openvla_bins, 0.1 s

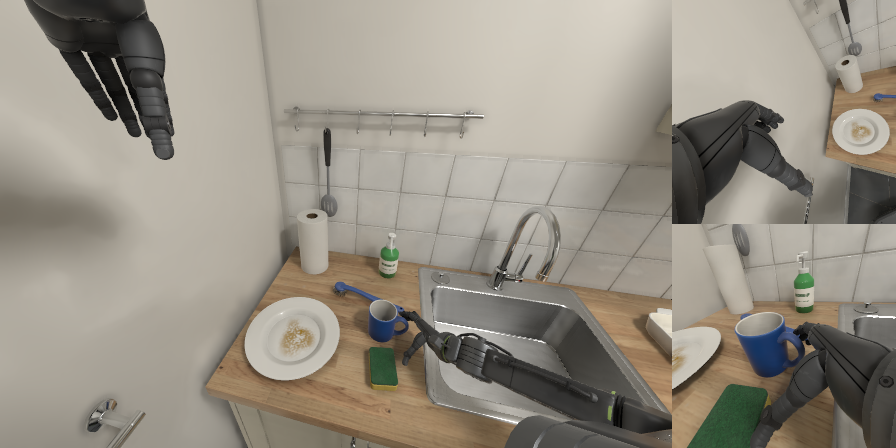R 173 307 679, -73 50 47, 18 -52 83, 81, tips 12 -32 89, 18 110 90, 3 111 90, -11 111 88, -26 105 69. L -156 -79 224, 0 87 50, 52 43 -74, 81, tips 13 10 103, 18 -89 104, 3 -90 105, -11 -90 102, -24 -88 86. Camera 663, 0 -86 -50

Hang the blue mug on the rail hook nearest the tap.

123 131 124 129 136 130 255 128 128 128 128 128 128 128 128 128 128 128 128 128 128 128 128 128 128 128 128 128 255 128 128 128 128 128 128 128 128 128 128 128 128 128 128 128
